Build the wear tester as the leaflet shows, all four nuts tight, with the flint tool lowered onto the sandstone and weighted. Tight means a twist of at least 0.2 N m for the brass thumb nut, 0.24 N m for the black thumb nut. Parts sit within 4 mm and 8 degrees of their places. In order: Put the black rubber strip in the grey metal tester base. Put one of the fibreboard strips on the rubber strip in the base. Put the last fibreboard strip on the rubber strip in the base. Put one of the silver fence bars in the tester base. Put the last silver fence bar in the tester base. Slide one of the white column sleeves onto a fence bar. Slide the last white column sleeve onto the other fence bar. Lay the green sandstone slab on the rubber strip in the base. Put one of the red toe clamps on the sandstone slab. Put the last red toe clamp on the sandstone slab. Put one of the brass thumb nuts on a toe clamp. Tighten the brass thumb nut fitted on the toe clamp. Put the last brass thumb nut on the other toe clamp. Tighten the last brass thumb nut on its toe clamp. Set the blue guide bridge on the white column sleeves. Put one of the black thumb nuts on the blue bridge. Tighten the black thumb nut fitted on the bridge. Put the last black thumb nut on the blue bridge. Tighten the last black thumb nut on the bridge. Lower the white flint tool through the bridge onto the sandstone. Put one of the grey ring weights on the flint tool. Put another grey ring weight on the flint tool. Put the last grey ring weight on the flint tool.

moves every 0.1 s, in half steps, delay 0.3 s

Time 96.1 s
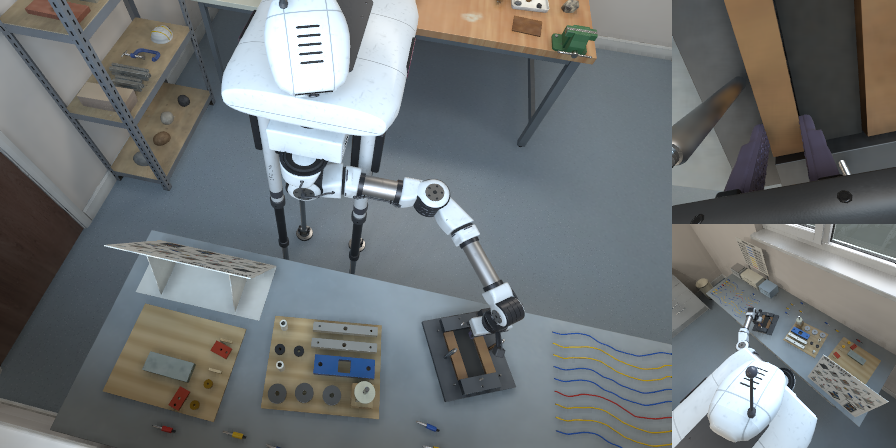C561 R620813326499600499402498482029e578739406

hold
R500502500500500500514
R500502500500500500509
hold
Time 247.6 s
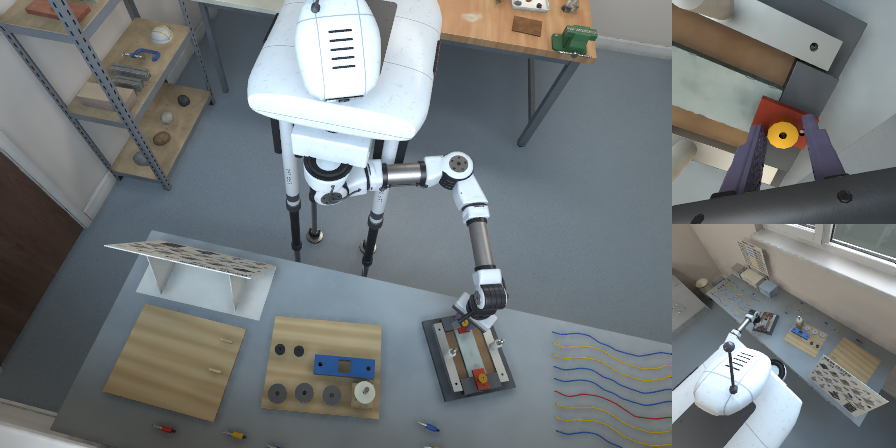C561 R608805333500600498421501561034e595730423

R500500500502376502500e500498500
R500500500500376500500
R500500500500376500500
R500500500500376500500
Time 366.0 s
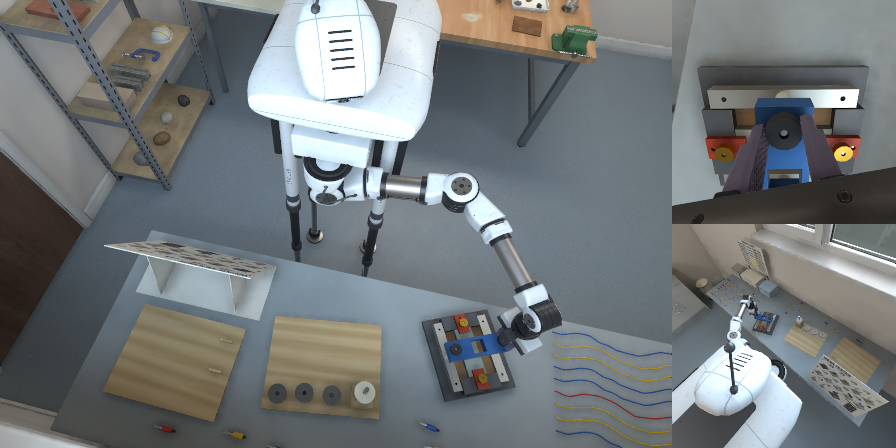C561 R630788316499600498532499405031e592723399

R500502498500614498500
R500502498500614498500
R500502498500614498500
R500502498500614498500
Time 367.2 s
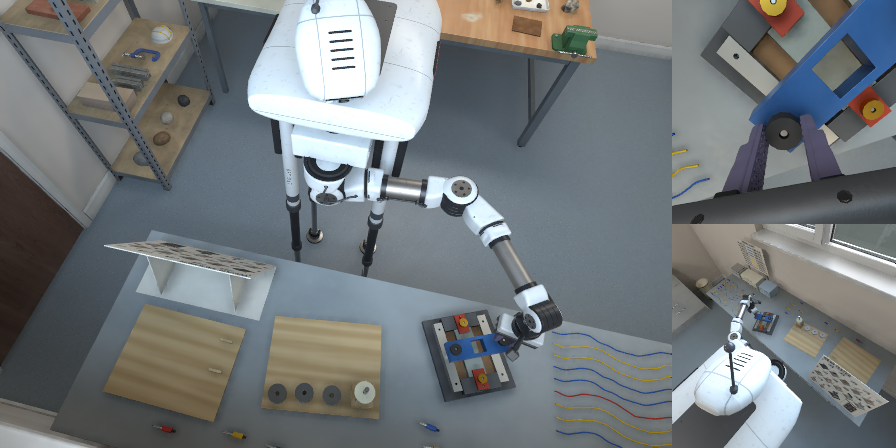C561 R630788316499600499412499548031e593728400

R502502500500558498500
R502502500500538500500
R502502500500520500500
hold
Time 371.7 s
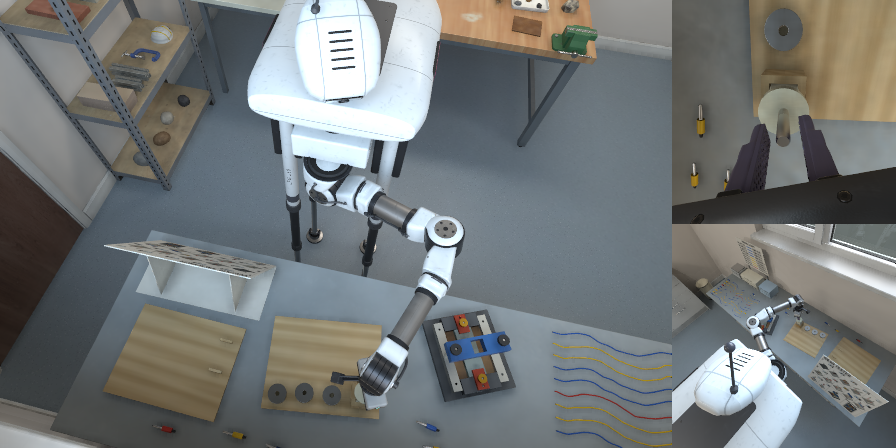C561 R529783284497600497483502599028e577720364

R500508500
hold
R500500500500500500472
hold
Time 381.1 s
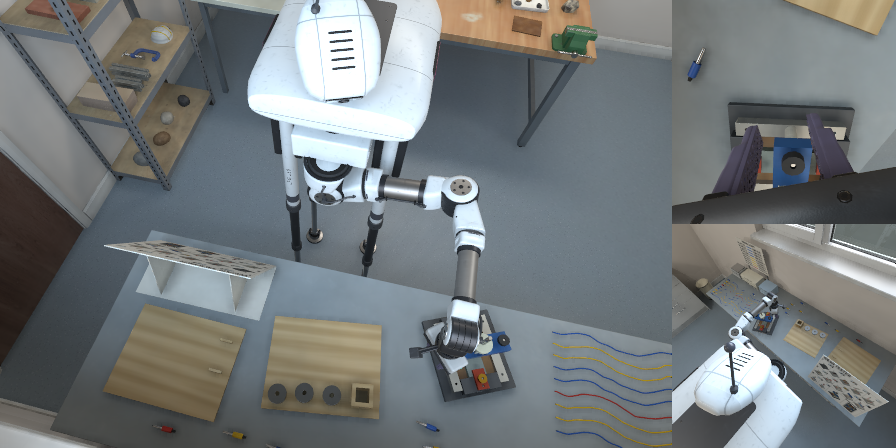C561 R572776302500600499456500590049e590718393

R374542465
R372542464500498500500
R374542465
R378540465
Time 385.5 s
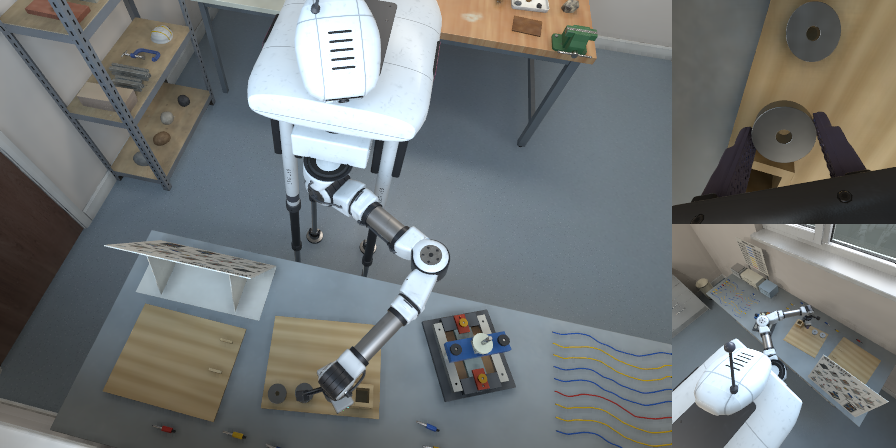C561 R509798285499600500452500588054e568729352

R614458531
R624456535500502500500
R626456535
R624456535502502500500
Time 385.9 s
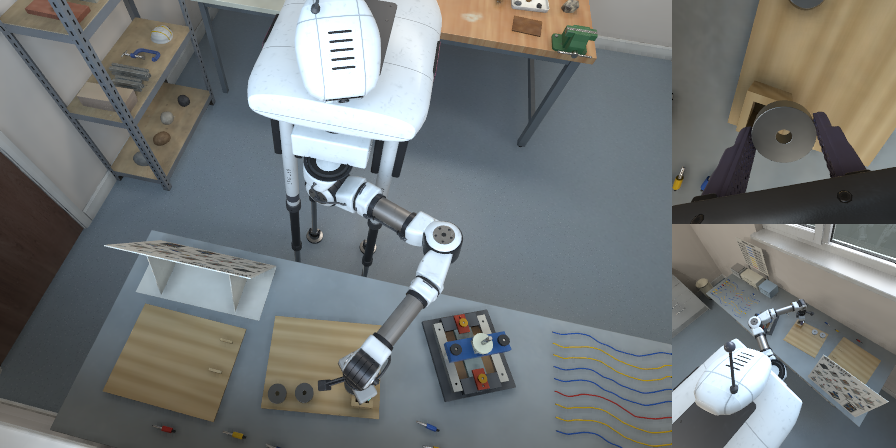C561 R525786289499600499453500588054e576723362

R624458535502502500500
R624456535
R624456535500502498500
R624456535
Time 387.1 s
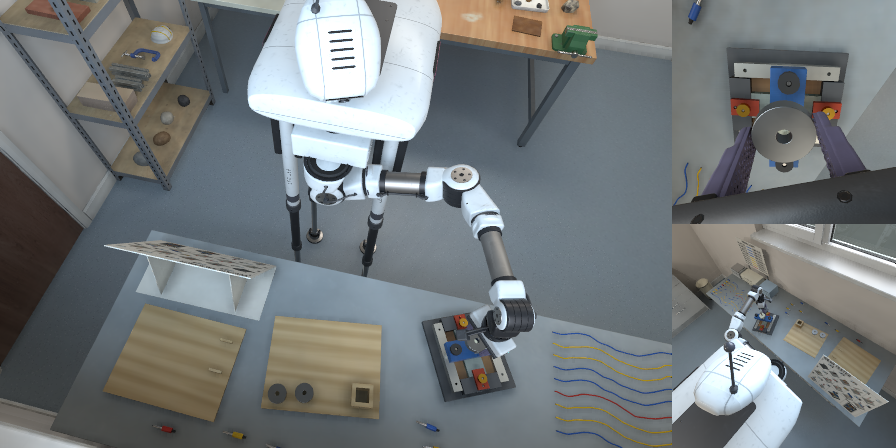C561 R602760310498600499457500590054e591715399

R512532504
R500520500
hold
hold
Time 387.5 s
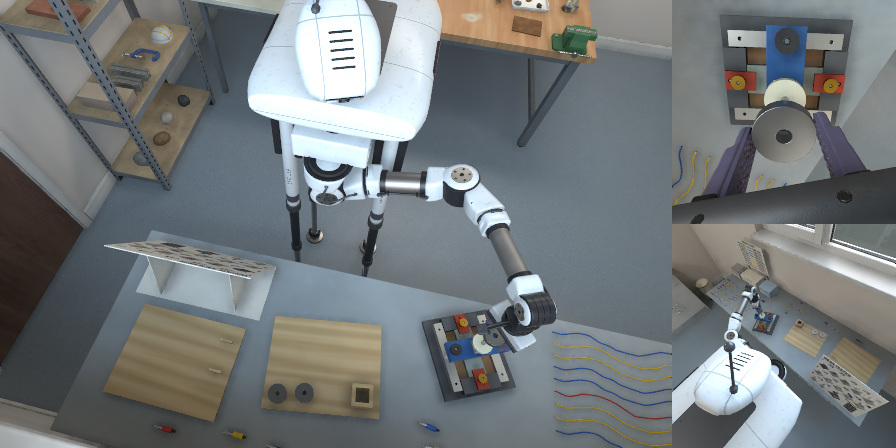C561 R612763313499600500458500591054e591716401

hold
R500500502
R499500504498500502500
R501502504
R502502502
R500504500
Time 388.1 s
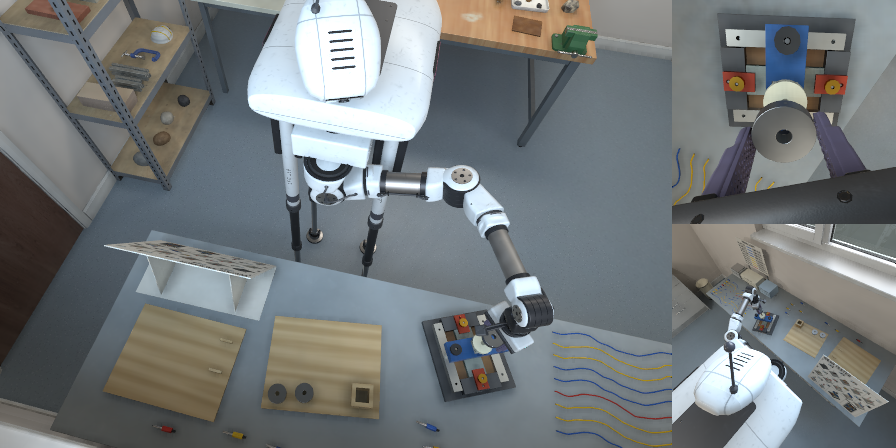C561 R612765313499600500458500591054e592717401

R498506500
R500508500
R500508500
R500508500
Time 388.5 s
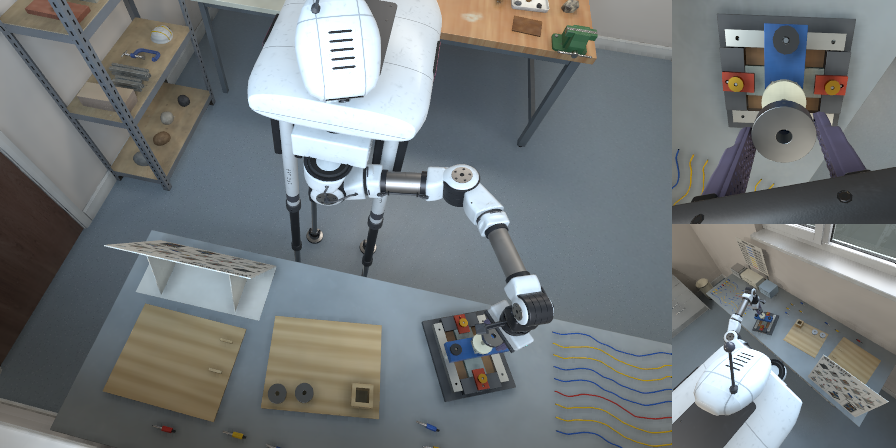C561 R612766313499600498457501591054e592718402

R500508500
R500508500
R500508500
R500506500
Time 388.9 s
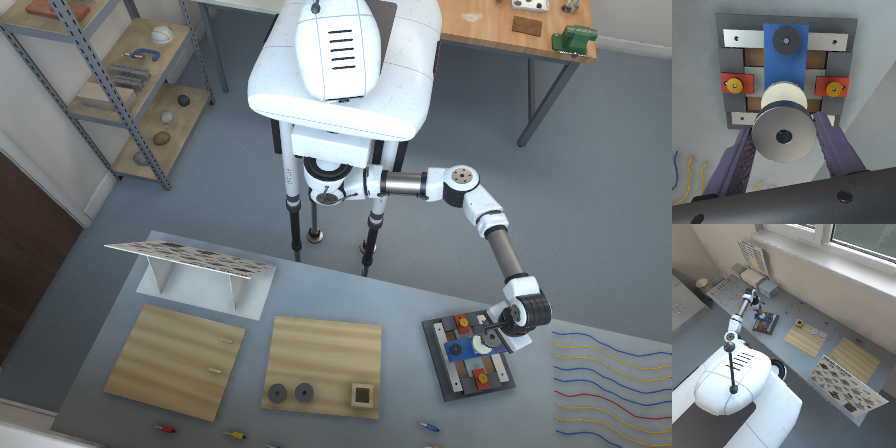C561 R612768313499600499458501591054e592719402

hold
hold
hold
R498516500
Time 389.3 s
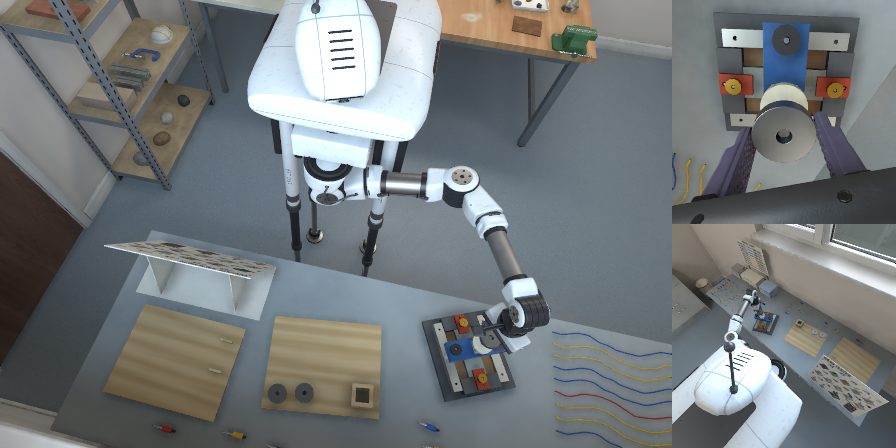C561 R612770313499600499458501591054e592720402

R498532500
R498544500502500500500
R498542500
R498534500
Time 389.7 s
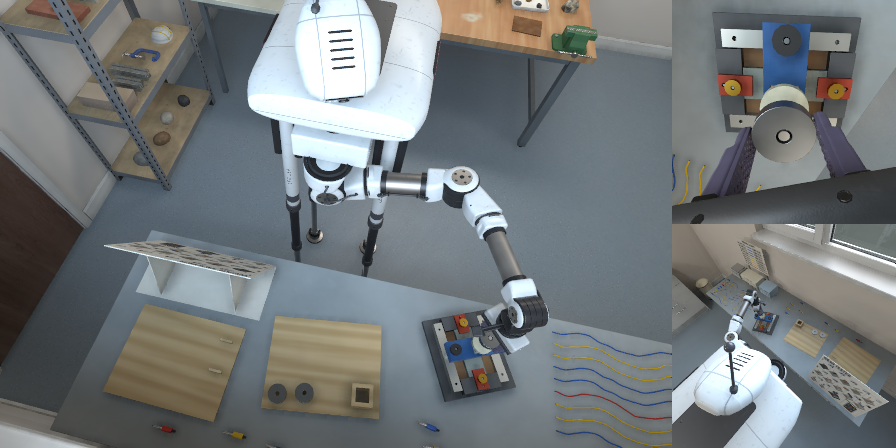C561 R612772313499600499458501591054e593721402

R500520500
R500512500
R500508500
R500504500
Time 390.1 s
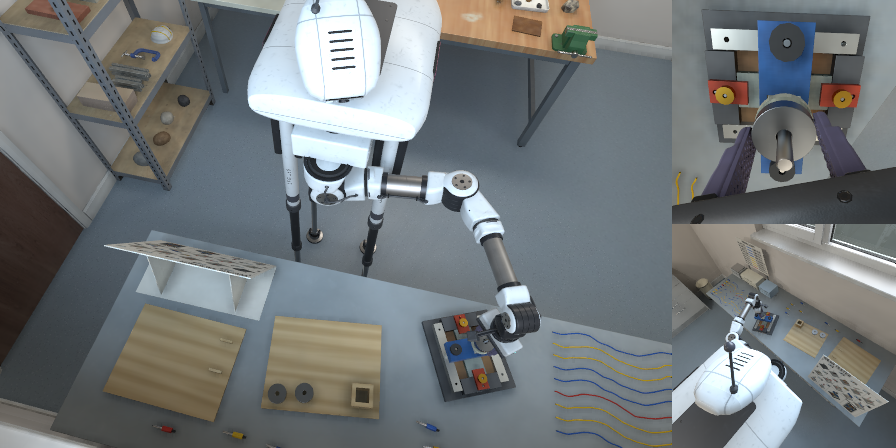C561 R612780313499600499457500591054e593725402

hold
hold
R500502500500500500514
R500502500500500500513
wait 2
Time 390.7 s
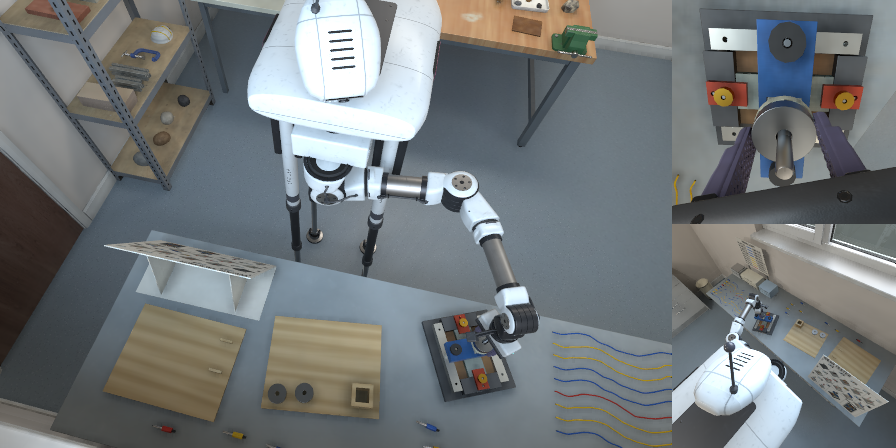C561 R612782313499600499458500591054e593726402

hold
hold
R498486500
R494462499
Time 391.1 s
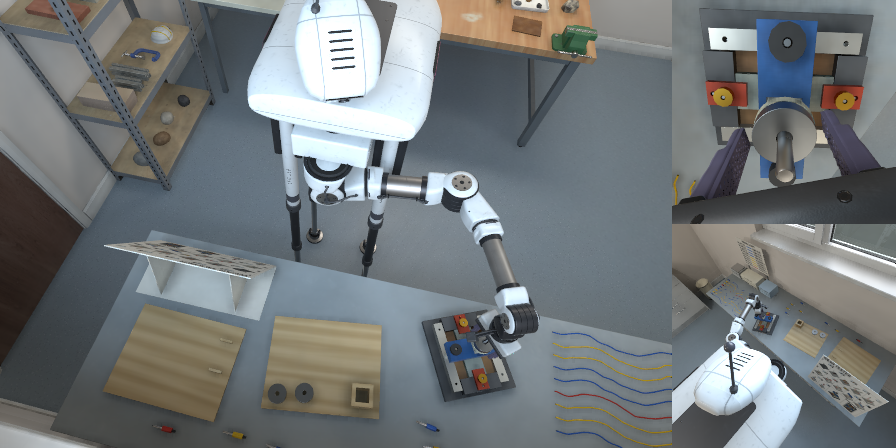C561 R612782313498600499457500591067e593726402

R472448495
R439452488
R406474478500502500504
R385498473
R375518471
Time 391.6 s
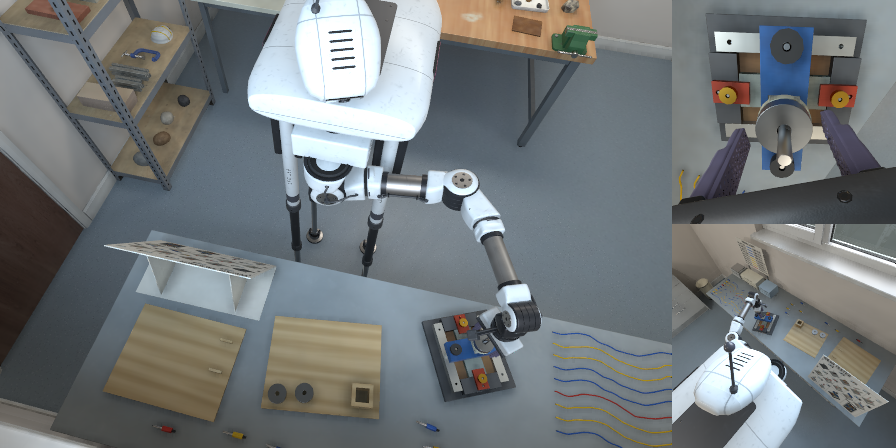C561 R610776313499600499457500590067e593723402

R375530473502500500500
R375534473
R375536473
R375538473
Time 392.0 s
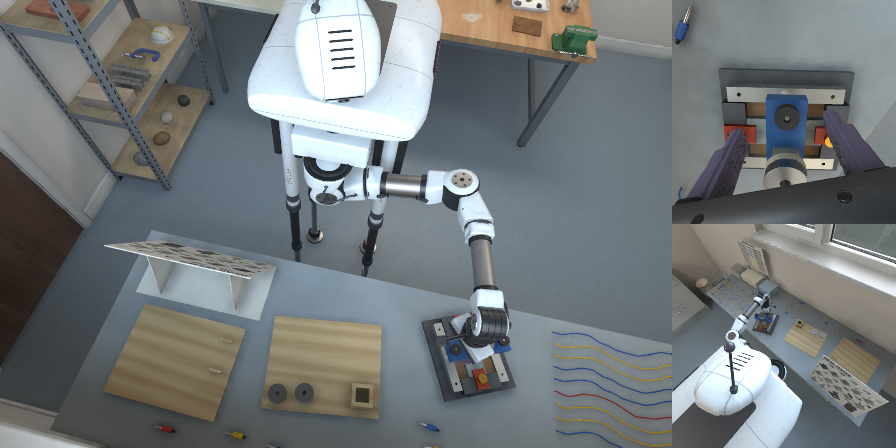C561 R588774308499600499458500591071e592720399

R377538473
R377536471
R375536471500502500500
R375538471
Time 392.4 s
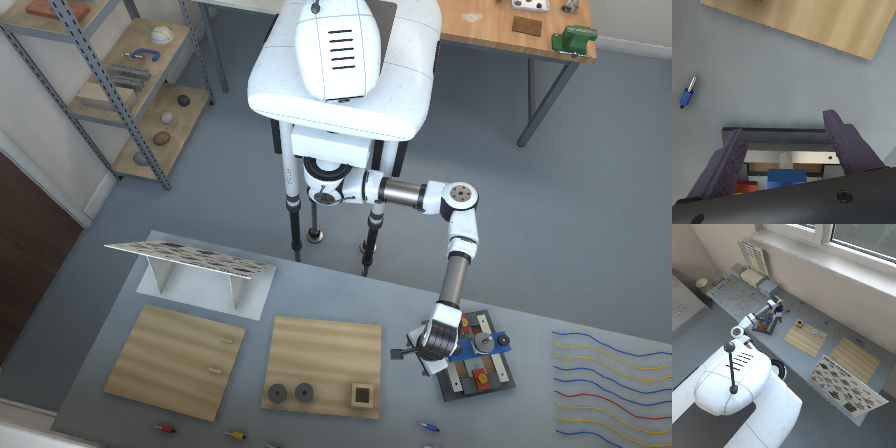C561 R562781302499600500458499591071e590722389

R375538473
R375538473e453526419
R375536471
R377540473
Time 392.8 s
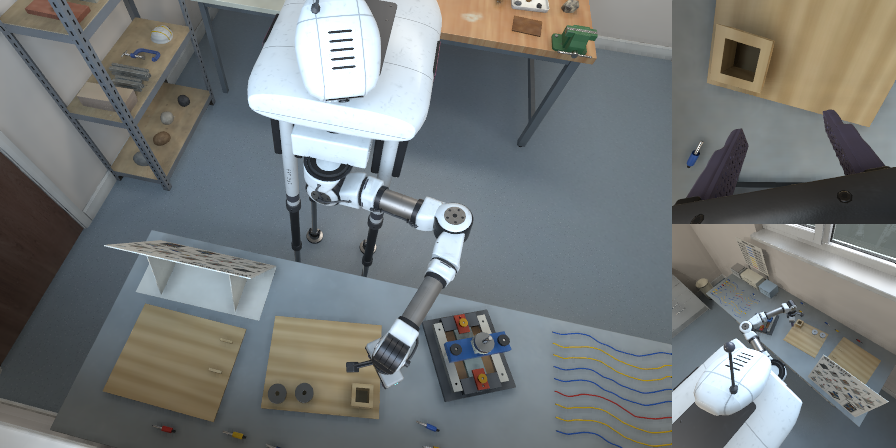C561 R536789297499600501459499591071e583724374

R381540474
R389542475
R406542478
R432538484
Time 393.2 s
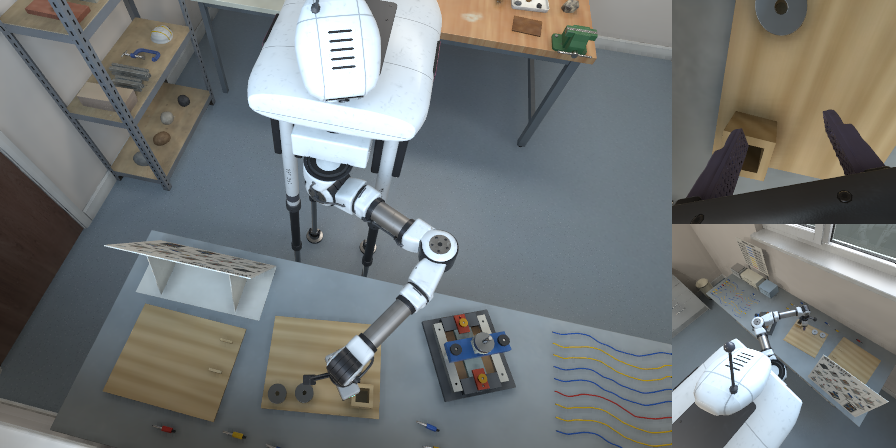C561 R510797291499600501459499591071e572729356

R459532491
R481522495
hold
R498502500
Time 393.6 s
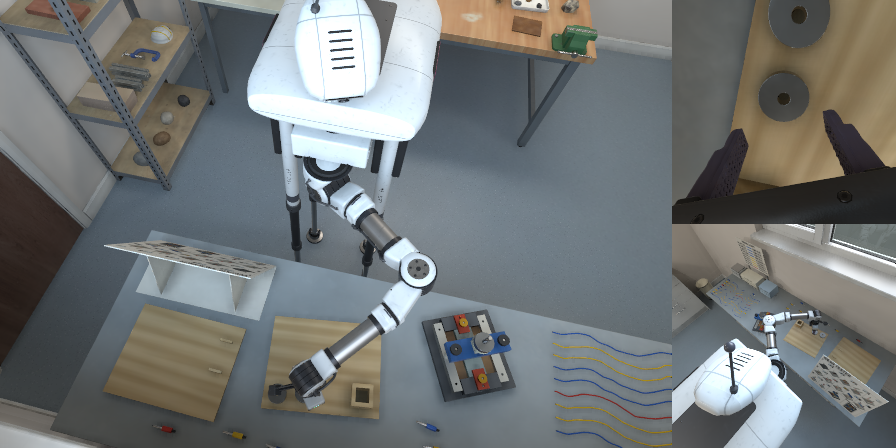C561 R490806287499600501459499591071e559734344

hold
hold
R500518502500498498500
R500536502
R498542502500498500500
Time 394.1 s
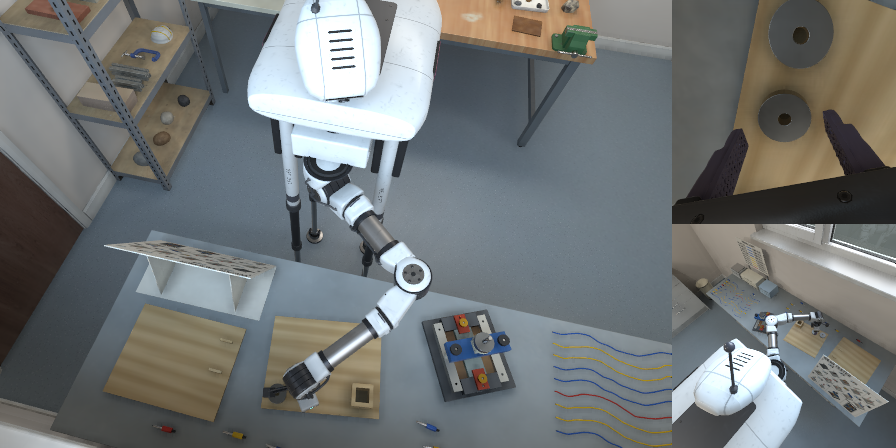C561 R487809286499600501459499591071e557735343

R500532500
R500518500
hold
hold
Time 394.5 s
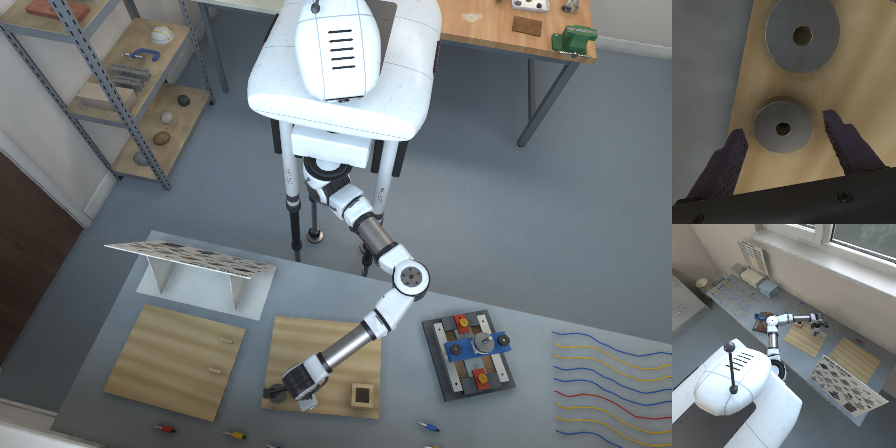C561 R487814286500600501458499591071e557738342

R500500500500500500460
R500500500500500500460
R500500500500500500460
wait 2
R500500500500500500460
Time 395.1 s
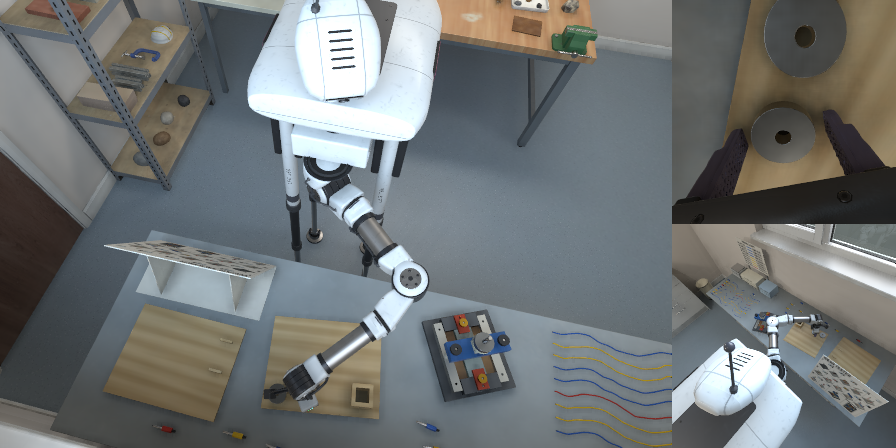C561 R487817286499600501458499591071e557739342

R500496500500500500490
R500486500500500500490
R500474500498500500490
R500470500
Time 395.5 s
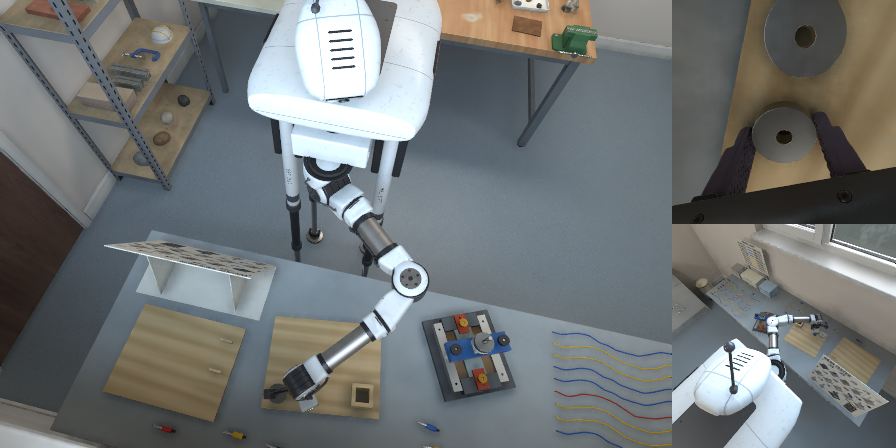C561 R487817286499600501458499591054e557739342

R502474500
R500484500
R500494500
hold
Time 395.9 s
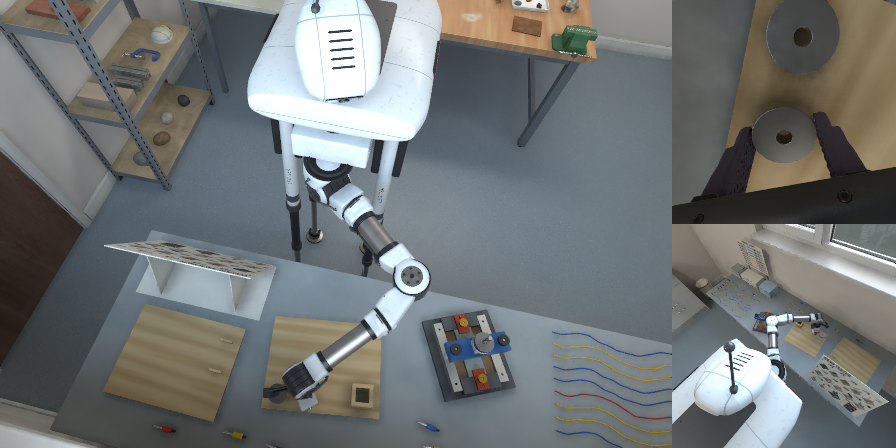C561 R487812286500600500458500591054e557737342

hold
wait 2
R516480503
R537460508
R570444516
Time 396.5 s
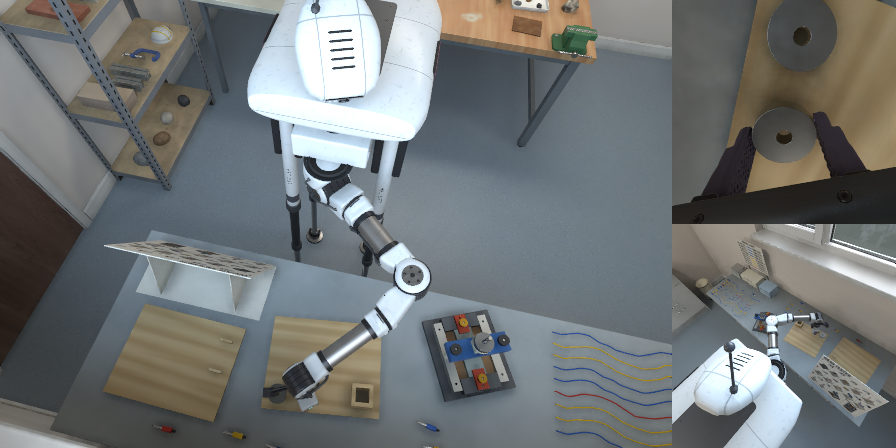C561 R487811286500600500458500591054e557736343

R598442522
R616442523e573474573
R619446526
R621448526
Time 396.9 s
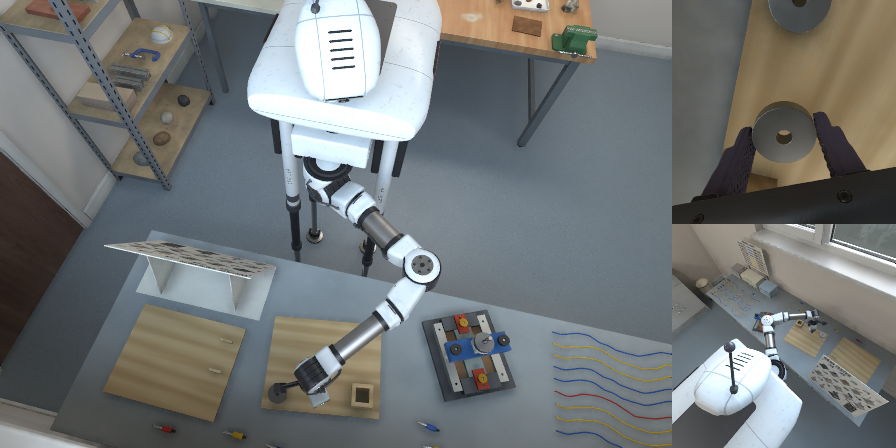C561 R497803288500600500458500591054e563732347

R621450526
R623450529
R623450529
R623450527
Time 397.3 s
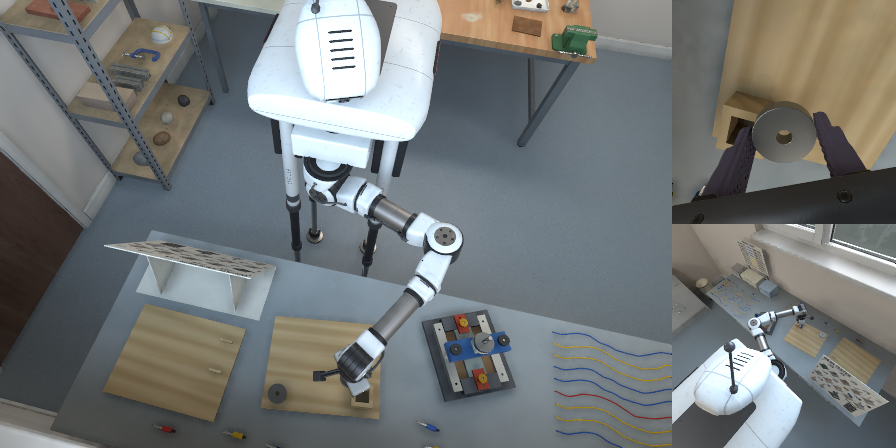C561 R522792294499600499458500591054e577727363

R621450526
R621450526
R623450527
R623450527
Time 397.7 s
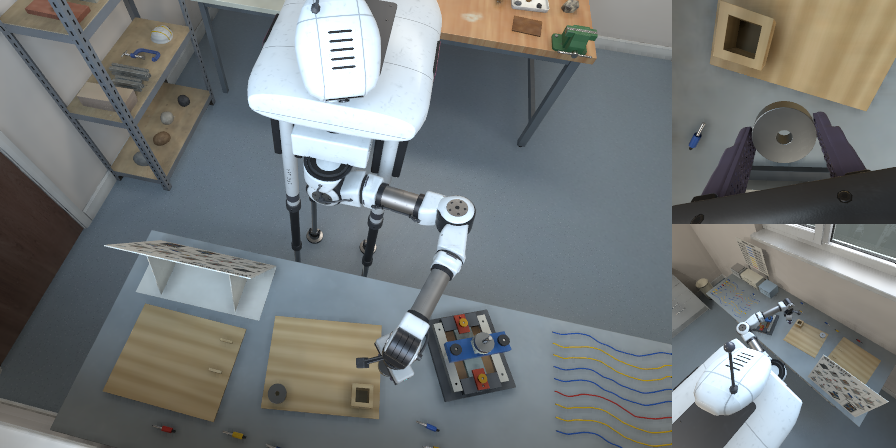C561 R548782299499600499458500591054e586722380

R623450527
R621450526500500500500
R621452526
R621456526
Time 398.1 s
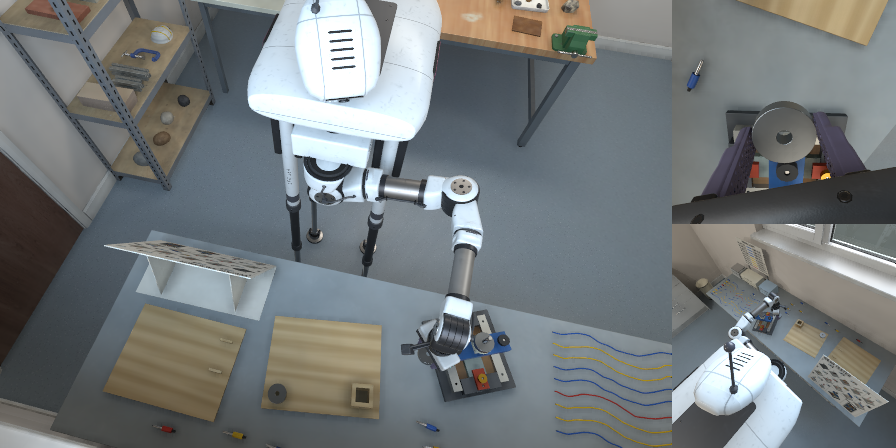C561 R573772305499600499458500591054e590718393

R617464526
R598482522
R576498517
R545516510
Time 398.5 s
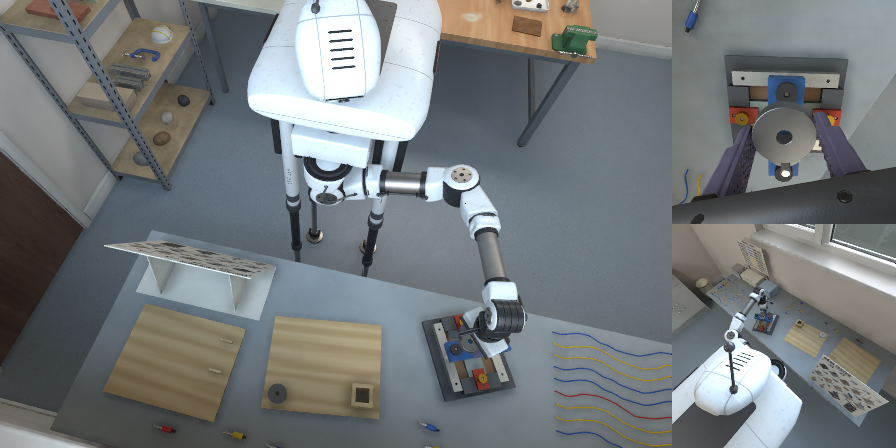C561 R599762310499600499458500591054e591716400

R518524503
R502518500
hold
hold
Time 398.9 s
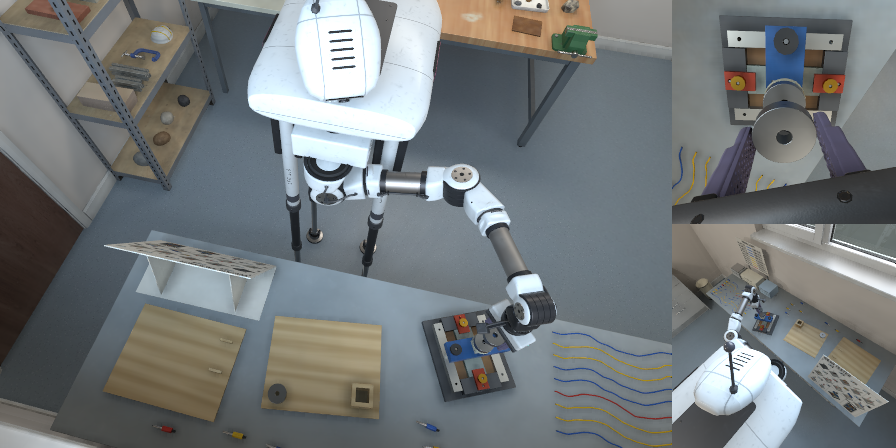C561 R612763313499600499458500591054e591716401

hold
R500500500
R500504502498500502500
R502506502
R502508502
R500510500
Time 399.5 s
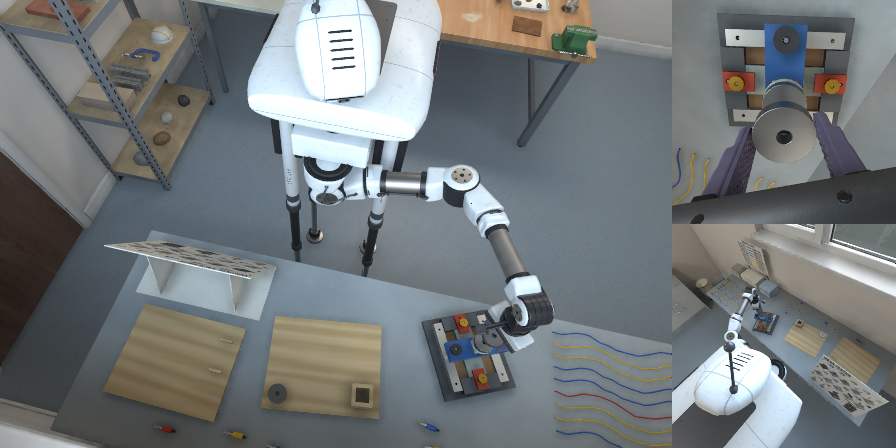C561 R612765313499600499458500591054e592718401

R498510500
R500510500
R500510500
R500510500
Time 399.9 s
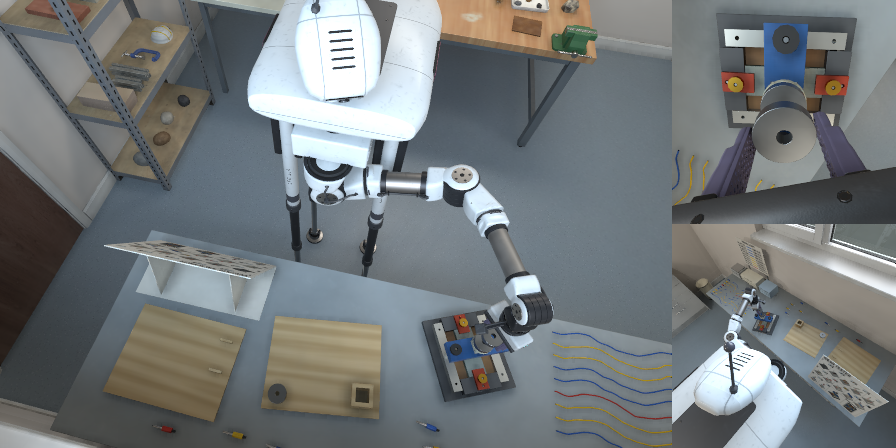C561 R613767313499600498458501591054e592719402

R500508500
hold
hold
hold
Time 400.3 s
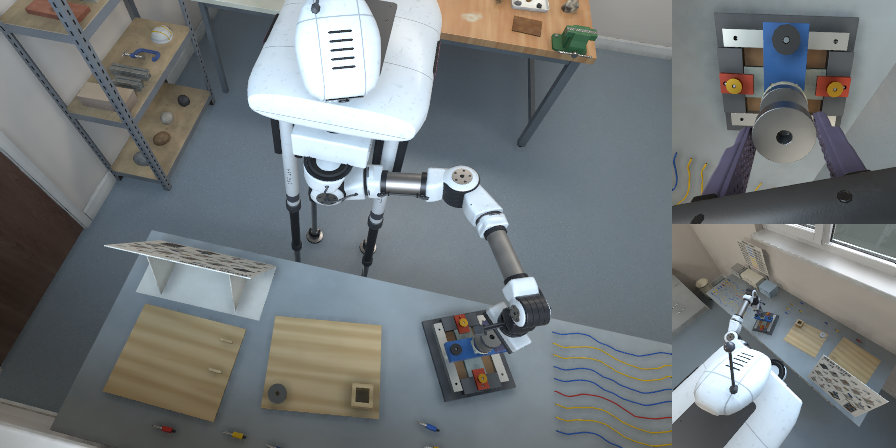C561 R612769313499600498458501591054e592720402

R498516500
R498534500
R498538500502500500500
R500526500
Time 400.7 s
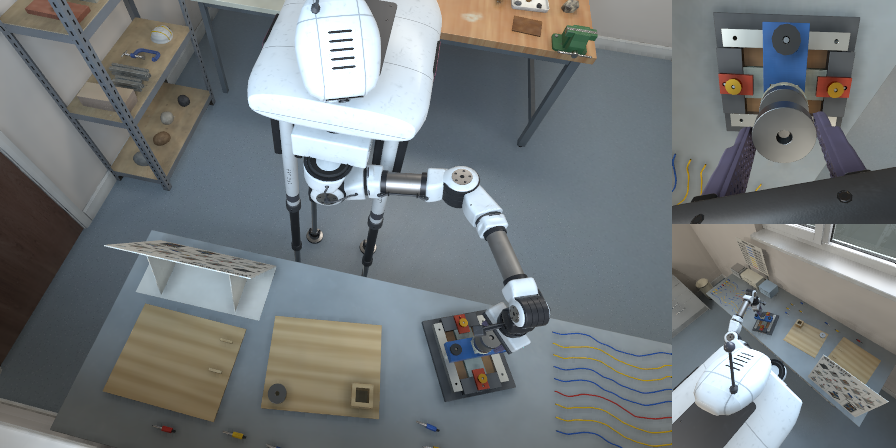C561 R613770313499600498458501591054e592720402

R500516500
R500510500
hold
hold
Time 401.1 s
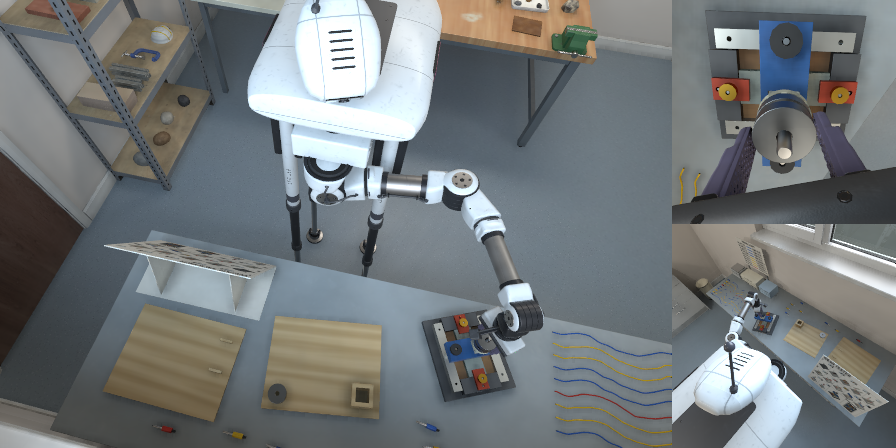C561 R612777313499600499458500591054e593723402

R500502500500500500514
R500502500500500500513
hold
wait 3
R500496500
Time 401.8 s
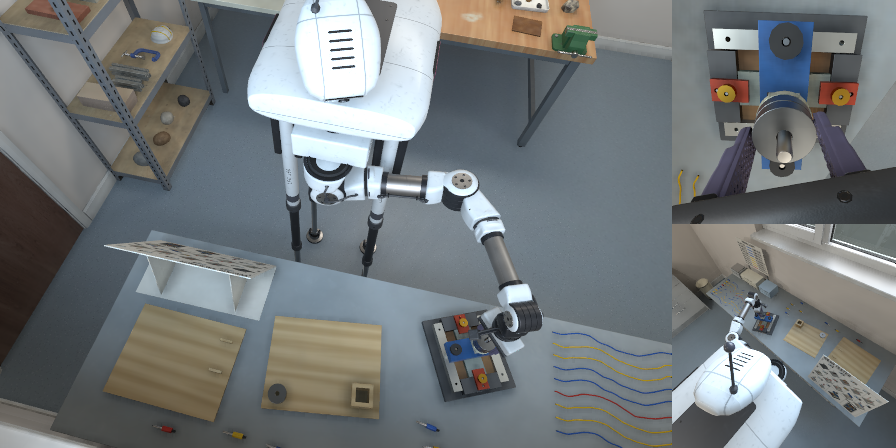C561 R612778313498600499458500591054e593724402

R496474499
R486450498
R455446490
R417462484500502500503
